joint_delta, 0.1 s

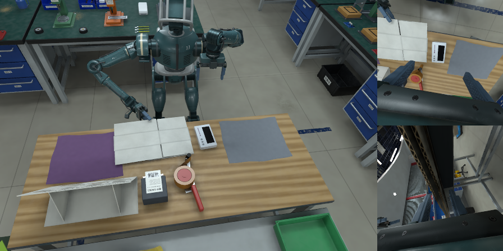R joints 61 70 -108 117 93 38 -120, 456 -185 6, 79 61 -2, -2 -2 -100, 40. L joints 134 17 -102 55 120 -111 39, 501 140 390, 10 1 -100, 0 100 1, 110. Torso joints 277. Base. Camera 1399 -86 1167, -61 10 -79, 9 99 5

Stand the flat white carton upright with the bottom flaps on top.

R500500500500500500500495
